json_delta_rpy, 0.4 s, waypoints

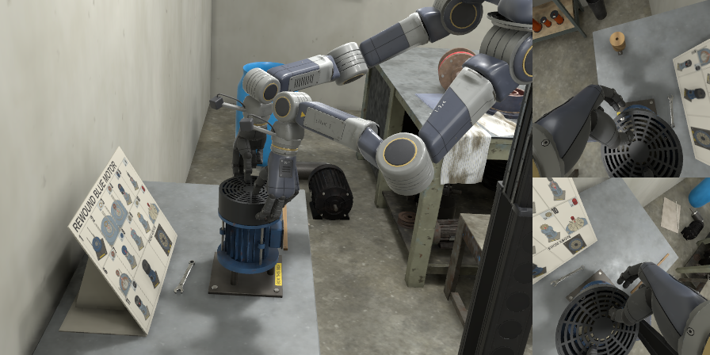R 592 -5 243, -7 48 -88, 27 -84 -47, 50, tips 15 15 124, 24 80 125, 6 80 126, -9 40 66, -21 39 60. L 549 122 242, 37 -41 -84, 27 -81 51, 50, tips 15 -14 124, 24 -79 125, 6 -79 125, -10 -40 66, -22 -39 60. Base. Camera 549 1370 898, -1 -90 -43, -100 -2 5

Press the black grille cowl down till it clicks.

{"right": {"position": {"x": 0.3, "y": 0.2, "z": -5.6}, "thumb": {"thumb_x": 0.7, "thumb_y": -0.4, "thumb_z": 0.0}, "index": {"index_x": 0.0, "index_y": 0.1, "index_z": 0.0}, "middle": {"middle_x": 0.0, "middle_y": 0.1, "middle_z": 0.0}, "ring": {"ring_x": 0.0, "ring_y": 0.0, "ring_z": 0.1}, "little": {"little_x": -0.1, "little_y": 0.1, "little_z": 0.4}}, "left": {"position": {"x": 0.1, "y": -0.3, "z": -5.5}, "grip": 0.51, "thumb": {"thumb_x": 0.0, "thumb_y": 0.7, "thumb_z": 0.4}, "index": {"index_x": 0.0, "index_y": 0.1, "index_z": 0.0}, "middle": {"middle_x": 0.0, "middle_y": -0.1, "middle_z": 0.0}, "ring": {"ring_x": 0.0, "ring_y": 0.0, "ring_z": -0.8}, "little": {"little_x": 0.4, "little_y": -0.3, "little_z": -0.3}}, "base": {"forward": 0.3, "left": 0.2, "turn_left": 0.0}}
